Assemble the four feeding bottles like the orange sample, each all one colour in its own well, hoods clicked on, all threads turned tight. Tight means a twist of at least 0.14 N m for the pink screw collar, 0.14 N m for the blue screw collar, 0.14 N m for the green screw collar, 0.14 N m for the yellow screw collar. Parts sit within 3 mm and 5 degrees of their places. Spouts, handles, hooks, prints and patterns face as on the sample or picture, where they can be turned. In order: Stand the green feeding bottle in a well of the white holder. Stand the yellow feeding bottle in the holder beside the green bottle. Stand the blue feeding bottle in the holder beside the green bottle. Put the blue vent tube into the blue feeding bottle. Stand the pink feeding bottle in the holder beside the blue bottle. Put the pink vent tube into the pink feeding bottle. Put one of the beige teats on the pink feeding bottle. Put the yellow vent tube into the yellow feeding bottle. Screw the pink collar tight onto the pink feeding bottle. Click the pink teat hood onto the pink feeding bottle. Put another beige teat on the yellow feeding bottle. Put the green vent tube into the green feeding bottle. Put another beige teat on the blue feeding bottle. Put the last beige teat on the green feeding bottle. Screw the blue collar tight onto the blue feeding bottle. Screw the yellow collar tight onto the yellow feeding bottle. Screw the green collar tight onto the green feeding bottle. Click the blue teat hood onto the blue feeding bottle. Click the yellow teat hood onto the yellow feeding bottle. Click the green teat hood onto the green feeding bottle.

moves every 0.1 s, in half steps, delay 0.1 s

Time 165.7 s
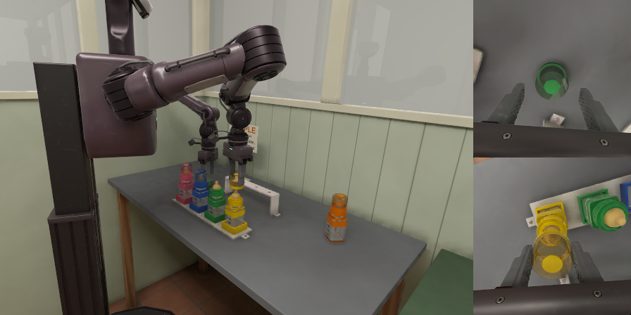C516 R499584472500600500446500584047e507487404 L468613564500600500542500591068e409509593

R497500497
R496500495 L500498496
hold
hold
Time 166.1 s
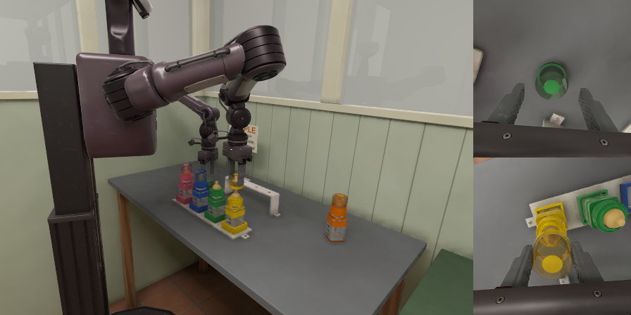C516 R499584472500600500446500584047e507487404 L468613564500600500542500591068e409509593

hold
R498510496 L499506498
R498520496 L499514498
R498526496 L501526497
